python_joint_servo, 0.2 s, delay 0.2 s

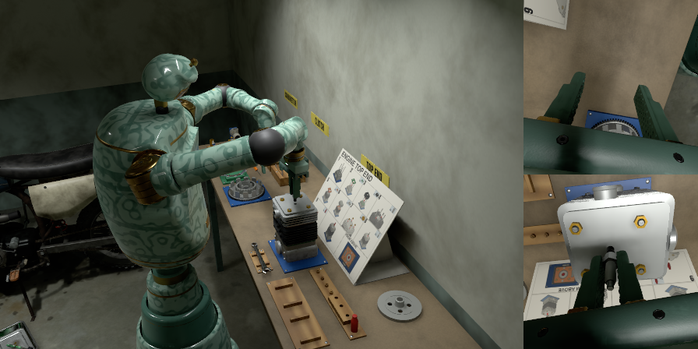R joints 113 8 -108 93 -99 88 -149, 439 11 235, 0 0 -100, -39 92 0, 15. L joints 84 71 -81 131 -121 95 136, 370 251 207, 7 -20 -98, -97 -26 -1, 56. Torso joints 352. Base. Camera 380 -1330 976, -3 89 -45, 100 0 -6
right.servo_j([1.975, 0.143, -1.891, 1.622, -1.730, 1.535, -2.603])
right.gripper.move(0.015)
left.servo_j([1.465, 1.234, -1.411, 2.289, -2.108, 1.653, 2.380])
left.gripper.move(0.056)
torso.move(0.352)
base.move(0.000, 0.000, 0.000)

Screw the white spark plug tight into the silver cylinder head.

right.servo_j([1.951, 0.136, -1.909, 1.618, -1.745, 1.516, -2.607])
right.gripper.move(0.000)
